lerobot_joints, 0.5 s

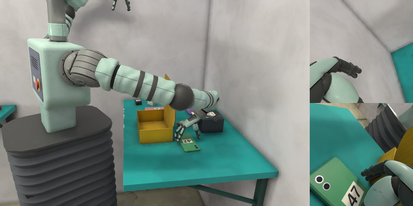R joints 61 47 -67 61 148 -122 -91, 457 -278 25, -1 0 -100, -91 40 1, 81, tips 13 -11 103, 18 89 104, 3 90 105. L joints 124 82 -67 85 140 -124 77, 456 310 586, 0 0 -100, -100 0 0, 81, tips 13 10 103, 18 -89 104, 3 -89 105. Torso joints 286. Base. Camera -182 -928 541, 54 77 -36, 82 -58 0
{"right_j1.pos": 61.4, "right_j2.pos": 47.2, "right_j3.pos": -67.1, "right_j4.pos": 60.9, "right_j5.pos": 148.0, "right_j6.pos": -121.8, "right_j7.pos": -91.4, "right_grip.pos": 100, "right_thumb_x.pos": 12.5, "right_thumb_y.pos": -11.0, "right_thumb_z.pos": 103.0, "right_index_x.pos": 18.1, "right_index_y.pos": 89.0, "right_index_z.pos": 104.3, "right_middle_x.pos": 3.4, "right_middle_y.pos": 89.8, "right_middle_z.pos": 105.4, "left_j1.pos": 124.4, "left_j2.pos": 81.9, "left_j3.pos": -67.0, "left_j4.pos": 84.9, "left_j5.pos": 140.5, "left_j6.pos": -124.5, "left_j7.pos": 76.7, "left_grip.pos": 100, "left_thumb_x.pos": 12.7, "left_thumb_y.pos": 10.3, "left_thumb_z.pos": 103.3, "left_index_x.pos": 17.8, "left_index_y.pos": -89.0, "left_index_z.pos": 104.3, "left_middle_x.pos": 3.4, "left_middle_y.pos": -89.5, "left_middle_z.pos": 105.3, "t1.pos": 285.5, "forward.pos": 0.0, "left.pos": 0.0, "turn_left.pos": 0.0}

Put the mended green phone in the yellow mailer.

{"right_j1.pos": 60.0, "right_j2.pos": 45.2, "right_j3.pos": -66.5, "right_j4.pos": 58.0, "right_j5.pos": 145.4, "right_j6.pos": -120.7, "right_j7.pos": -93.8, "right_grip.pos": 100, "right_thumb_x.pos": 12.6, "right_thumb_y.pos": -11.0, "right_thumb_z.pos": 103.0, "right_index_x.pos": 18.0, "right_index_y.pos": 89.0, "right_index_z.pos": 104.5, "right_middle_x.pos": 3.5, "right_middle_y.pos": 89.8, "right_middle_z.pos": 105.6, "left_j1.pos": 124.4, "left_j2.pos": 81.8, "left_j3.pos": -67.0, "left_j4.pos": 84.8, "left_j5.pos": 140.4, "left_j6.pos": -124.5, "left_j7.pos": 76.7, "left_grip.pos": 100, "left_thumb_x.pos": 12.7, "left_thumb_y.pos": 10.3, "left_thumb_z.pos": 103.3, "left_index_x.pos": 17.8, "left_index_y.pos": -89.0, "left_index_z.pos": 104.3, "left_middle_x.pos": 3.4, "left_middle_y.pos": -89.5, "left_middle_z.pos": 105.3, "t1.pos": 285.5, "forward.pos": 0.0, "left.pos": 0.0, "turn_left.pos": 0.0}
